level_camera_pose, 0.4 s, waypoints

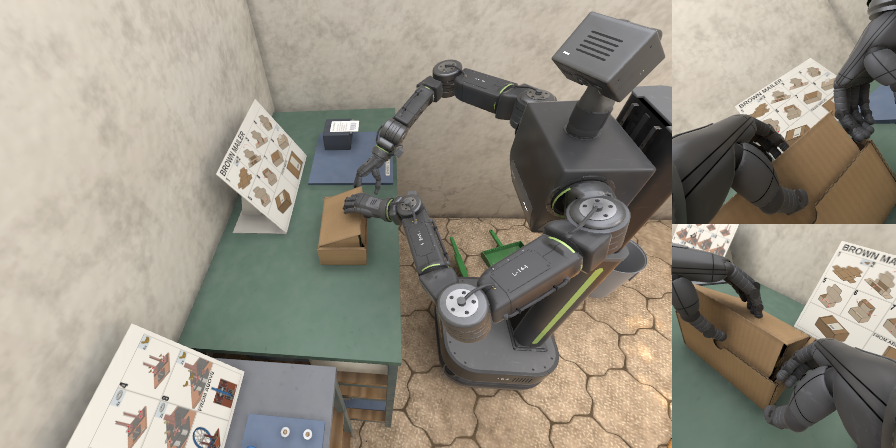R 34 754 792, 4 91 -42, -99 -2 -15, 30, tips 12 18 104, 18 60 105, 3 60 105, -11 61 102, -23 63 92. L -6 728 693, -41 83 37, 77 53 -35, 46, tips 12 -9 104, 18 -68 105, 3 -68 105, -11 -69 102, -23 -69 92. Base. Camera 844, -7 75 66, 100 10 0
R509688448504591458401498485030t500500500i500500500m500500500r500500500l500500500 L499682423459583537577553465046t500500500i500500500m500500500r500500500l500500500 B500500500

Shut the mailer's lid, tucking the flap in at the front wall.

R509691448506591459401500485028i498496500 L500683421469592525584539462031t501489500i500506500m500502500r500506501l500504500
